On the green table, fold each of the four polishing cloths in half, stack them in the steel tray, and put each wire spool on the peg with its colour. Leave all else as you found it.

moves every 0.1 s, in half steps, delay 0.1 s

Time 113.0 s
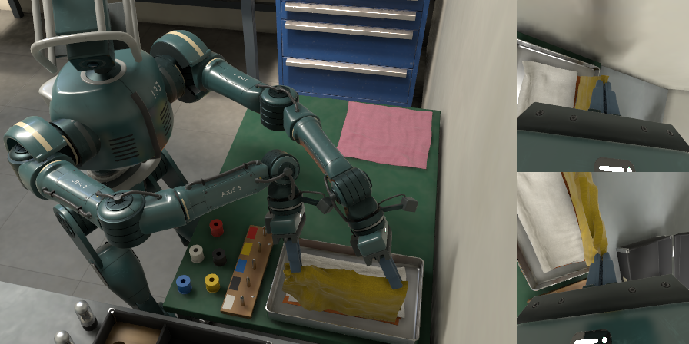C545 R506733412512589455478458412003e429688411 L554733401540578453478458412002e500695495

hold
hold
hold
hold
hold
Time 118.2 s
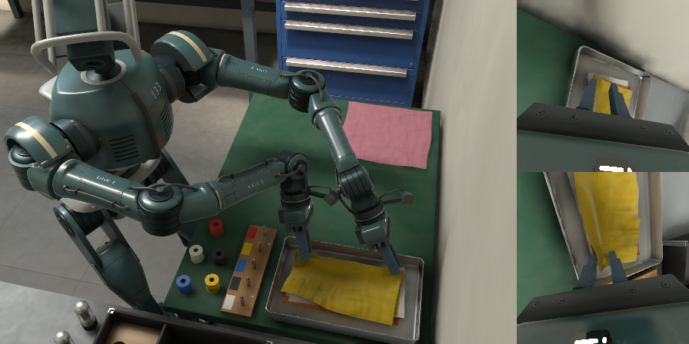C545 R512759440512588455478458412024e441701428 L561759428540579453478458412024e517706526

R498470511 L498472511
R500468513 L498468511500500500500
R501468514499502498504 L500466513502502499504
R508474521504508492500e503484510 L500476507508508497500
R519484529511514484504e507492512 L506484501514516492504
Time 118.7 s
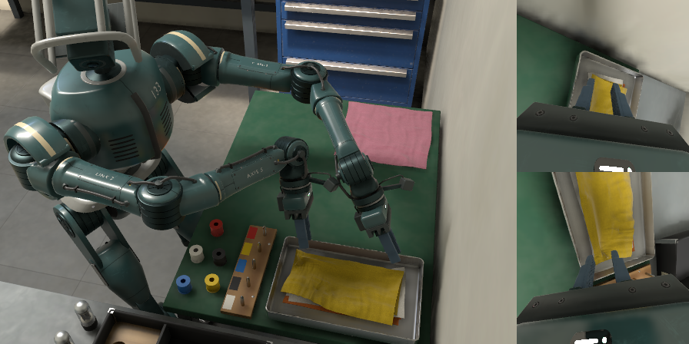C545 R512751443512588455478458412031e442698429 L561751432540578452477458412031e519703530

R524490529513518480500e504496512 L505490496517520490500e496488488
R523492528512518479504 L505490496517520490504
R521490529510516480500 L506492498518520491500
R521488529511516482503 L506488498517518493503
R520490527511516482500 L503490498516518491500
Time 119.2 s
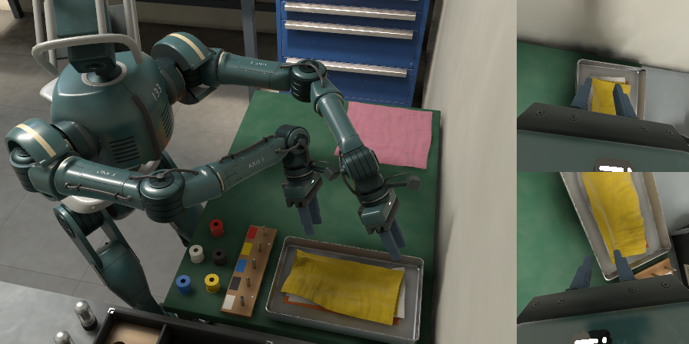C545 R518747451521590461458472414039e443696432 L562747431539582458459474412039e518699526

R519492526511514482503 L503492498516518491503
R519492526510512483500 L504492499514516492500
R519492523509514486503 L504492499514514492503
R518492521509512486500 L504492499512514493500
R515492521509512486500 L503492498511514494500
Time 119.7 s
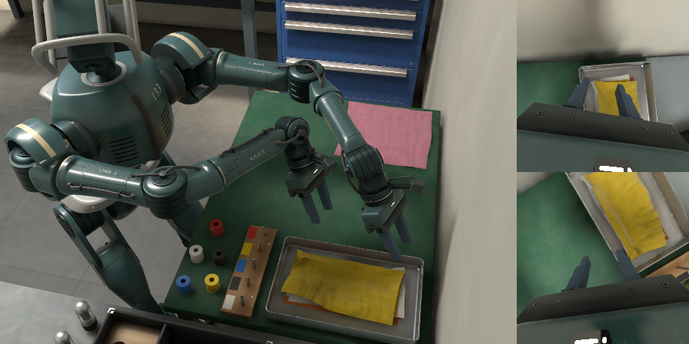C545 R523745458530589466443488419048e444697436 L563745431539585463444490418048e517697522

R514494519508510487500 L503494498511512494500
R512496516506508488500 L503494498511510494500
R507496510 L502496499505506496500
R501498502502502499503 L500498500502502499503
R500500500
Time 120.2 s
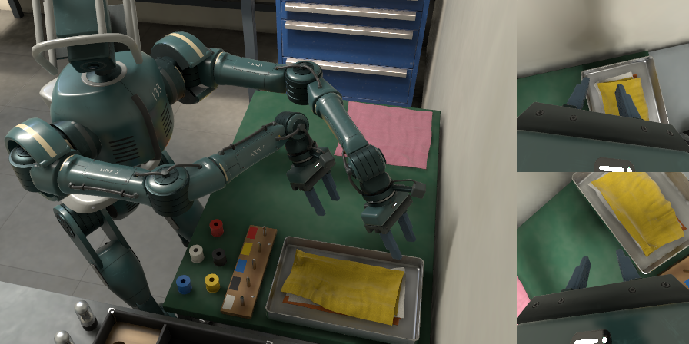C545 R527743462537587469436500423048e445698437 L564743430539586467436500424048e515695519

hold
hold
hold
B500502502
B499506508
B499511516
